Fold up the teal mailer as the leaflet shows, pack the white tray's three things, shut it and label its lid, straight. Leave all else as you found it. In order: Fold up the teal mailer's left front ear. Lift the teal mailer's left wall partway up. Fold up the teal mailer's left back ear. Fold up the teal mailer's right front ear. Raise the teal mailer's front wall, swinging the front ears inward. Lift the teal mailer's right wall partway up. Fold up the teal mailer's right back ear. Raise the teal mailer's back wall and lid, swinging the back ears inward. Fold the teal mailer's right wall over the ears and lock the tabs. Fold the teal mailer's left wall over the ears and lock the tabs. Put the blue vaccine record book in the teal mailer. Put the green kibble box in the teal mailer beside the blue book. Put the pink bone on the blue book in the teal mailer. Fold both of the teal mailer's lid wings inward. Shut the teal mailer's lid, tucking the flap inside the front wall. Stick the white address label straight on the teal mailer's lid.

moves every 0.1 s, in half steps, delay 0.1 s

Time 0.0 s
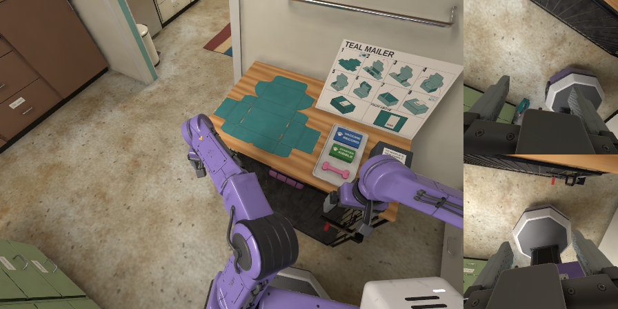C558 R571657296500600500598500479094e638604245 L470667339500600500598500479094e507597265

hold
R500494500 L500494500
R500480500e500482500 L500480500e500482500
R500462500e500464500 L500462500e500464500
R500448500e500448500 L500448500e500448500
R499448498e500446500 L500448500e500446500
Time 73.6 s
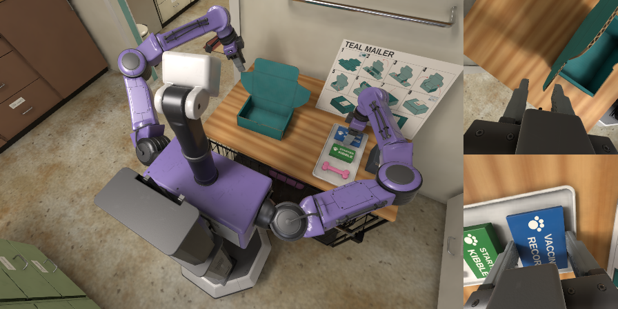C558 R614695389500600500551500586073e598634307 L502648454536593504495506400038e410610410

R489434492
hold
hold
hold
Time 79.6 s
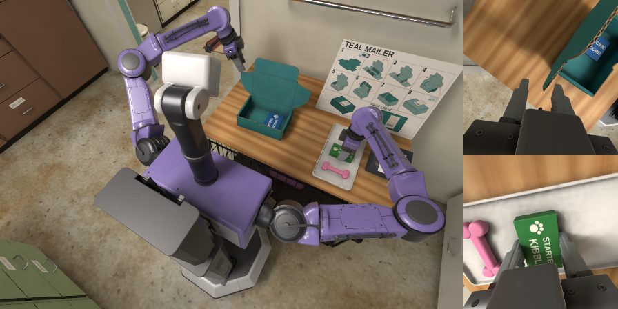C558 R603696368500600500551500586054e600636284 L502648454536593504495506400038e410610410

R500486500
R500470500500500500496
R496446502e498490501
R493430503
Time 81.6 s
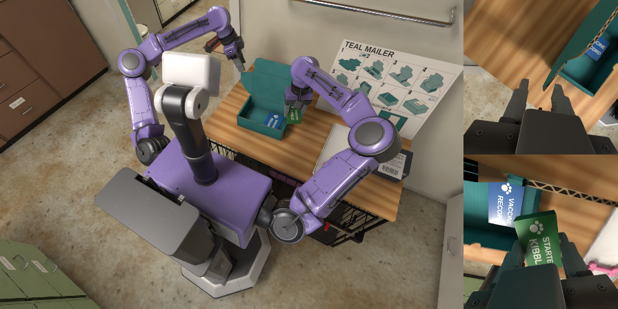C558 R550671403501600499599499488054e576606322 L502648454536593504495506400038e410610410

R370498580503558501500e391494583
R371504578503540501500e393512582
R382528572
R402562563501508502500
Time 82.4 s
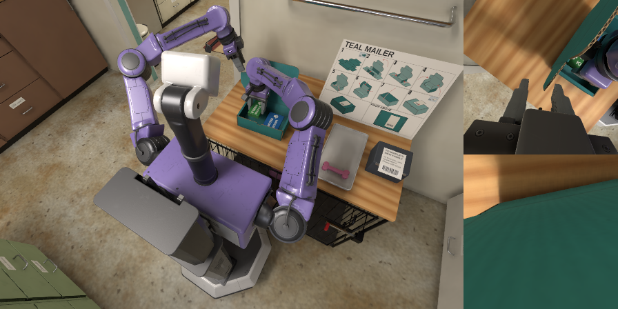C558 R517688425500600499588499453054e546613348 L502648454537593504495506400038e410610410

R503542501
R502522499
hold
R502502499500500500510
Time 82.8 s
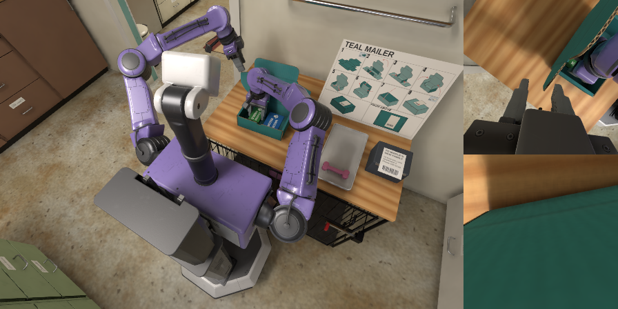C558 R518696425500600500589500454054e547617350 L502648454537593504495506400038e410610410

R500498500500500500507
R500494500
R500478500
R500454500
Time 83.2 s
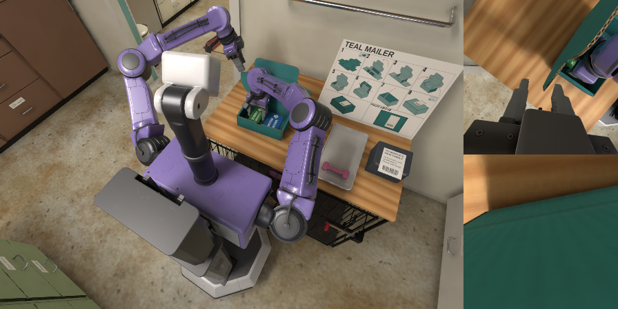C558 R518696425500600500589500454061e547617350 L502648454536593504495506400038e410610410

R499412494
R502378486e502452468
R527376465e527442449
R561398442500498500500e555442434
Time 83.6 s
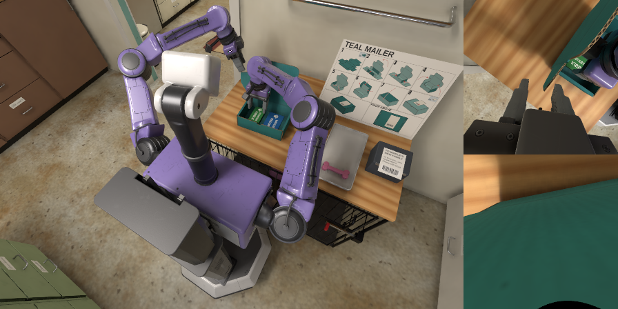C558 R518680424500600500589500454061e547611347 L502648454537593504495506400038e410610410

R596442423500492500500e583450418
R617474415500482500497e599468410
R628498410498460501500e610490410
R629504409497440499497e612510406
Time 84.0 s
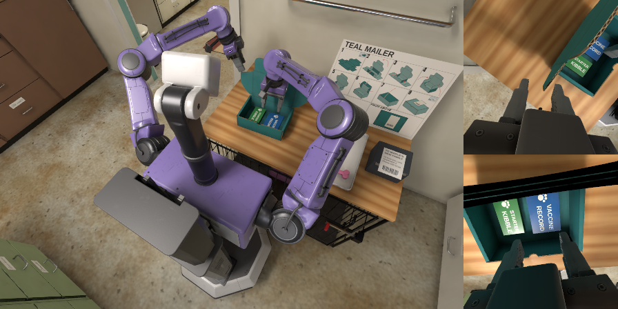C558 R534670410500600501592501460058e559602334 L502648454537593504495506400038e410610410

R630506406497428499500e611524402
R628506405497424499497e604538399
R626510402497422499500e597548393
R620514398497422499497e587558390
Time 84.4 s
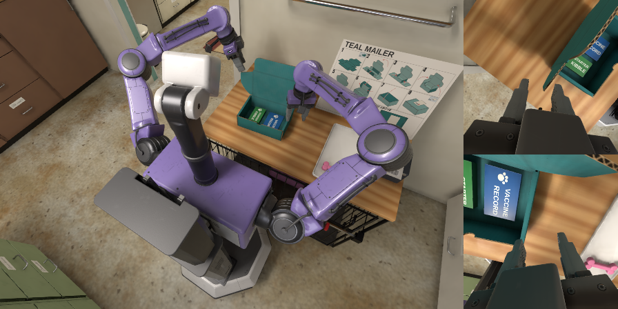C558 R557670394500600501600500502052e579605316 L502648454537593504495506400038e410610410

R608524388499422498500e578568380
R595534379499422498497e565578373
R582542372497422499500e554590368
R576546368497422499497
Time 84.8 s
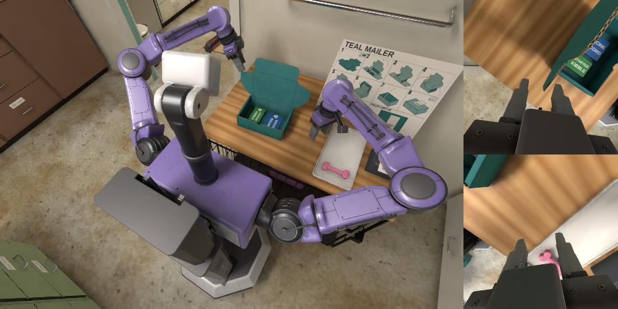C558 R575674374500600501588500548046e593617294 L502648454537593504495506400038e410609410

R574548367497422499500
R568546374497426499497
R546532411497448499500
R523516456497474499497
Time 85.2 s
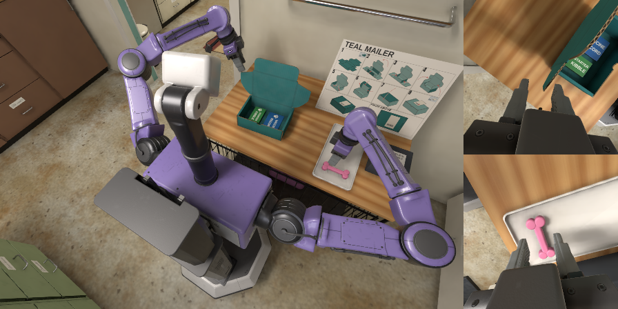C558 R587682351499600501558499582040e598636270 L502648454537593504495506400038e410610410

hold
R500502500497500499497
hold
R502504499500500500500
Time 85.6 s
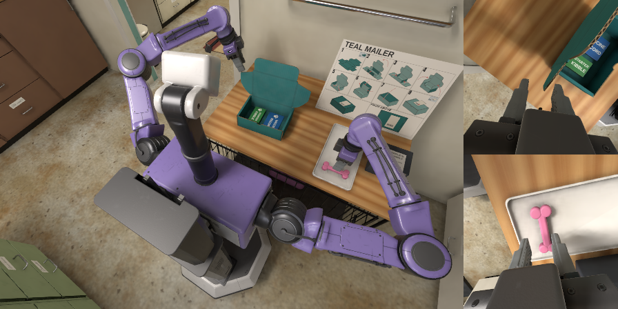C558 R589683348500600500552500585034e597641265 L502648454537593504495506400038e410610410

R508516503
R512530507500498500500
R512542507
R507546505500496500500
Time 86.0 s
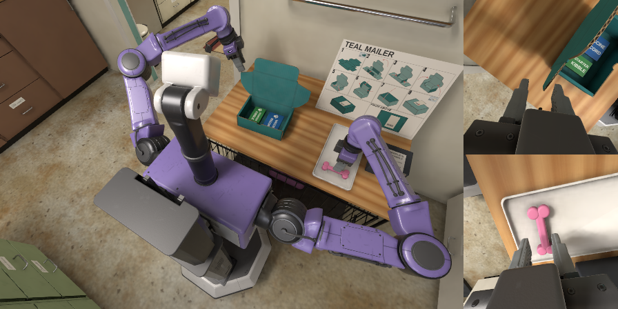C558 R590687349500600500552500586034e597641265 L502648454536593504495506400038e410610410

R503548501
R500546500
R500536500
R500524500
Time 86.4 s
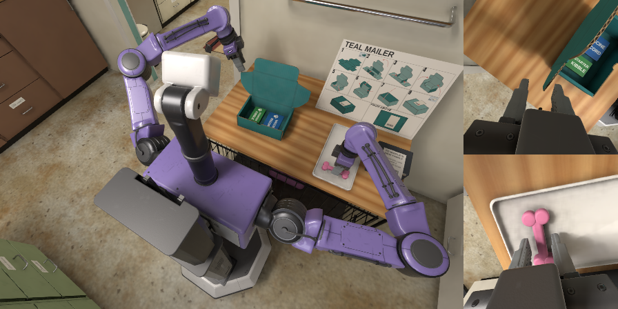C558 R591695349500600500550500586034e597643265 L502648454536593504495506400038e410610410

R500512500
R500506500500500500478
R500500500
R500496500
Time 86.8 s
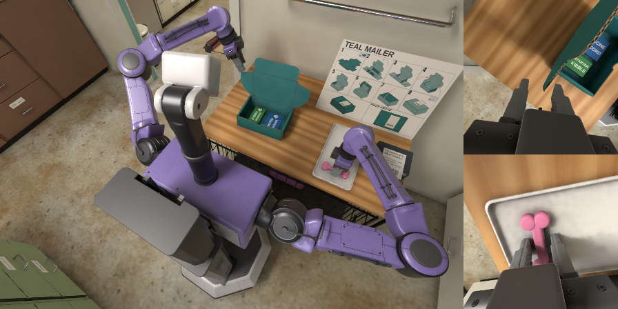C558 R591697349500600500550500586017e598644265 L502648454536593504495506400038e410610410

R500484500
R498470501
R496442502500500500496
R493426503
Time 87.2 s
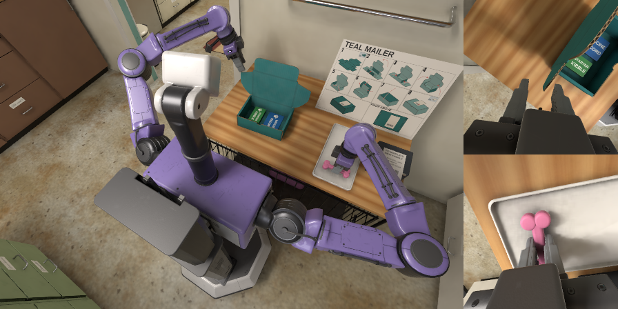C558 R591694349500600500550500586015e597643265 L502648454536593504495506400038e410610410

R495438503
R496468502
R500492500500500500500
hold
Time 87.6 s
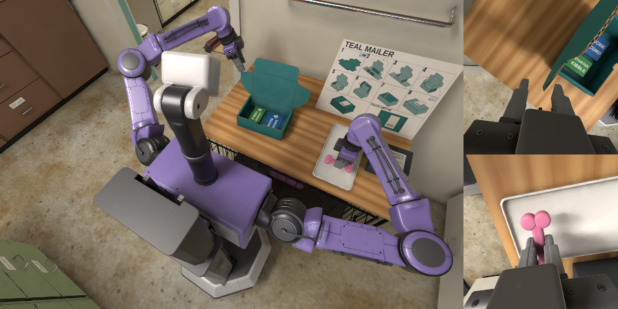C558 R590685349500600500550500586015e597640266 L502648454536593504495506400038e410610410

hold
R467480542500534500500
R436458584500570500500e500414591
R411440619499596498500e488380628
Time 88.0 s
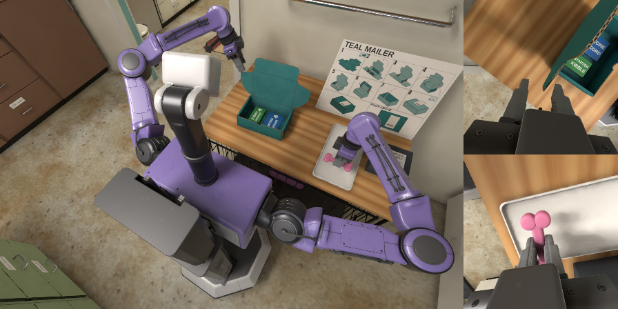C558 R588683353500600500559500581015e598639268 L502648453536593504495506400038e410610410

R404440624500600500500e470384632
R401448626503600501500e451390633
R397458623503600501500e434402631
R391474624503600501500e420416629
